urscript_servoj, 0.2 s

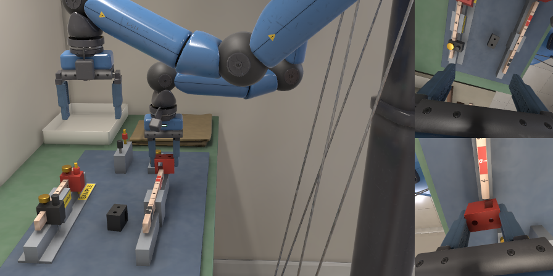R joints -3 -2 100 -1 -98 102, 422 -203 100, 0 -1 -100, 99 -16 1, 50. L joints -26 39 75 0 -114 108, 589 -28 300, 1 -1 -100, -99 14 -1, 94. Torso joints 817. Base. Camera 562 908 597, -21 -91 -36, -98 22 0
servoj([-0.0446, -0.0422, 1.7486, -0.0111, -1.7034, 1.7747]) # right
rq_move(120) # right
servoj([-0.4453, 0.6881, 1.3147, 0.0048, -1.9951, 1.8784]) # left
rq_move(0) # left
set_torso([0.817])
set_base([0.000, 0.000, 0.0000])

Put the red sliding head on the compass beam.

servoj([-0.0498, -0.0580, 1.7268, -0.0043, -1.6618, 1.8771]) # right
rq_move(147) # right
servoj([-0.4452, 0.6885, 1.3135, 0.0048, -1.9942, 1.8784]) # left
set_base([0.000, 0.000, -0.0001])
